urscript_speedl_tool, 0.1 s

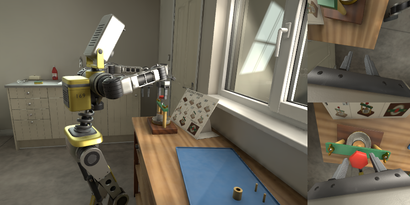R 71 308 1410, 0 100 0, 53 0 -85, 64. L -60 345 1617, 0 100 0, -99 0 -12, 36. Base. Camera 546, 1 24 97, 100 -3 0

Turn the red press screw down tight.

speedl(in_tool([0.000, 0.000, 0.000, 0.00, 0.00, -0.03]), a=5) # right
rq_move(200) # right
speedl(in_tool([0.000, 0.000, 0.000, 0.00, 0.00, 0.00]), a=5) # left
rq_move(171) # left
set_base([0.000, 0.000, 0.00])
